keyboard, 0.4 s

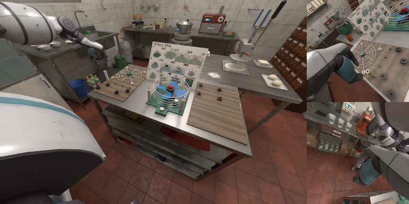R 638 213 -64, 0 100 0, -76 0 -64, 36, tips 21 30 153, 30 86 155, 6 86 155. L -386 325 748, 0 100 1, -81 1 -59, 18, tips 21 -31 153, 23 -85 155, 9 -55 93. Base. Head 45 45. Camera 497, 0 70 71, 100 0 0

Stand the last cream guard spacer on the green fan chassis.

L> a1 f5 w1 e1
